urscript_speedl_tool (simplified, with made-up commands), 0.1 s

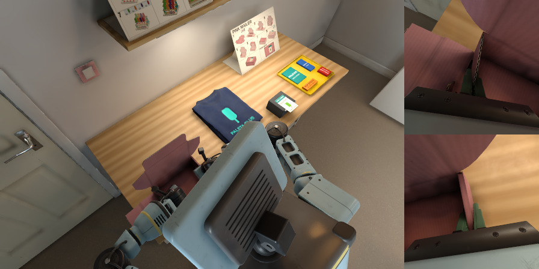R -16 1053 471, -32 87 37, 76 0 65, 9. L -187 1067 327, -44 85 29, 56 2 83, 3. Base. Camera 1090, 0 84 54, 100 0 0

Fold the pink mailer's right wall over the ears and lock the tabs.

right: speedl(in_tool([-0.025, -0.004, 0.055, 0.00, 0.00, 0.00]), a=5)
right: rq_move(237)
left: speedl(in_tool([0.000, 0.000, 0.000, 0.00, 0.00, 0.00]), a=5)
left: rq_move(255)
set_base([0.000, 0.000, 0.00])
